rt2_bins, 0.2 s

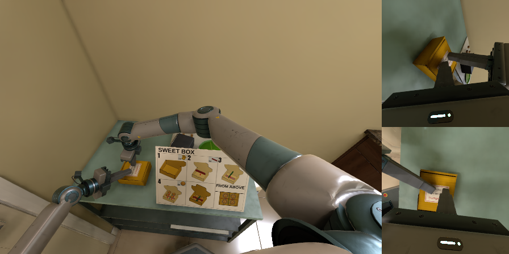R 636 139 72, 9 19 -98, 91 -41 1, 0. L 594 166 71, 50 -67 -55, 32 -45 84, 0. Base. Camera 133 -25 755, 69 -23 -69, -32 -95 0

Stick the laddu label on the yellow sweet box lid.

0 128 128 128 128 128 128 255 121 129 135 128 128 128 255 128 128 128
